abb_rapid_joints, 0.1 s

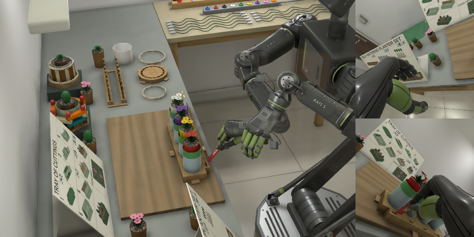R joints 81 -22 -104 76 -162 107 -79, 489 172 132, 55 -21 -81, 82 -7 57, 0, tips 15 40 125, 16 54 126, 6 45 64, -10 42 57, -22 41 52. L joints 108 76 -83 122 71 -95 66, 430 363 276, 0 0 -100, -90 -43 -1, 66, tips 15 -6 125, 21 -87 126, 4 -88 126, -12 -88 122, -27 -89 109. Torso joints 386. Base. Camera 873 1548 1301, -14 -80 -59, -98 20 -4
T_ROB_R: MoveAbsJ [81.4,-21.9,-103.6,76.5,-162.4,107.5,-78.8], vmax, fine, tool0;
T_ROB_R: g_MoveTo 0.0;
T_ROB_R: Set_thumb [14.7,40.3,125.0];
T_ROB_R: Set_index [16.2,53.6,126.2];
T_ROB_R: Set_middle [6.4,44.9,64.0];
T_ROB_R: Set_ring [-10.0,42.0,57.4];
T_ROB_R: Set_little [-21.6,40.9,52.1];
T_ROB_L: MoveAbsJ [108.3,76.0,-83.4,121.8,71.2,-95.2,66.4], vmax, fine, tool0;
T_ROB_L: g_MoveTo 66.5;
T_ROB_L: Set_thumb [15.3,-6.0,124.5];
T_ROB_L: Set_index [21.2,-87.2,125.8];
T_ROB_L: Set_middle [3.6,-87.7,125.8];
T_ROB_L: Set_ring [-12.4,-88.0,122.0];
T_ROB_L: Set_little [-27.4,-89.4,109.2];
Set_torso [385.7];
Set_base [0.0,0.0,0.0];

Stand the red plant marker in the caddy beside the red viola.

T_ROB_R: MoveAbsJ [80.6,-22.1,-103.7,75.4,-163.8,106.6,-79.1], vmax, fine, tool0;
T_ROB_R: Set_thumb [16.5,48.8,122.5];
T_ROB_R: Set_index [18.2,44.8,123.2];
T_ROB_R: Set_middle [6.4,45.0,63.9];
T_ROB_R: Set_ring [-10.5,41.4,57.9];
T_ROB_R: Set_little [-21.2,40.5,52.3];
T_ROB_L: MoveAbsJ [108.2,76.0,-83.4,121.8,71.1,-95.1,66.5], vmax, fine, tool0;
T_ROB_L: Set_thumb [15.3,-5.2,124.5];
T_ROB_L: Set_index [21.2,-87.1,125.8];
T_ROB_L: Set_middle [3.6,-87.8,125.8];
T_ROB_L: Set_ring [-12.4,-88.2,122.0];
T_ROB_L: Set_little [-27.3,-89.3,109.2];
